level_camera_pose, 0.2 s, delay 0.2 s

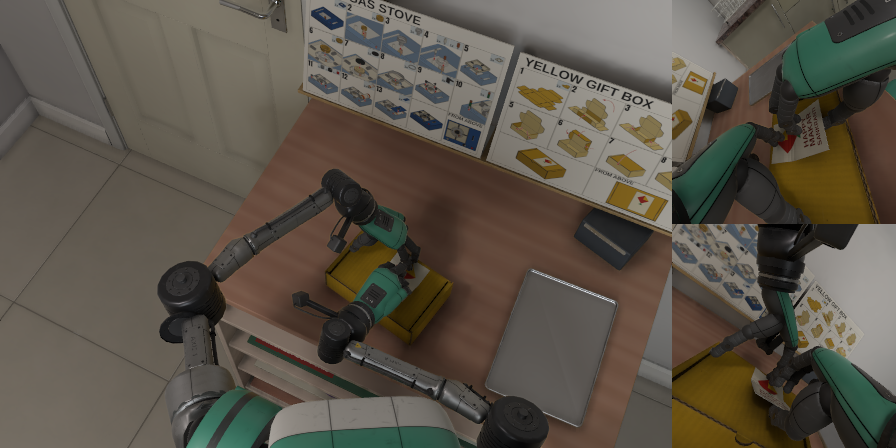R 86 1331 622, 33 85 41, 52 -53 67, 23, tips 16 25 123, 24 64 125, 6 64 125, -10 40 62, -21 39 57. L 73 1349 694, -9 100 3, -97 -9 25, 96, tips 15 12 123, 24 -106 124, 7 -106 126, -10 -40 66, -22 -39 59. Base. Camera 1437, -1 87 49, 100 2 0
R521833405533585541552447567023t500500500i500500500m500500500r500500500l500500500 L518837424491600503403491525096t500500500i500500500m500500500r500500500l500500500 B500500500

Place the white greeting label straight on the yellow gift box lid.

R521833405533585541552447567026t498499501r500500503l500500502 L518840424487599503404487524096i500501501m497501501
